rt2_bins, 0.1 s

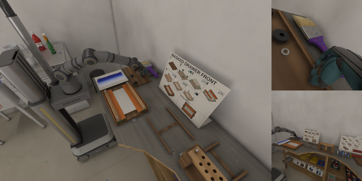R 659 -109 12, 4 1 -100, 96 26 4, 7, tips 15 26 90, 15 53 92, 6 36 63. Base. Camera 228 -887 703, 28 65 -71, 89 -45 -5

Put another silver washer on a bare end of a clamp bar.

0 128 128 128 128 128 128 245 128 128 128 128 126 128 128 128 128 128 128 128
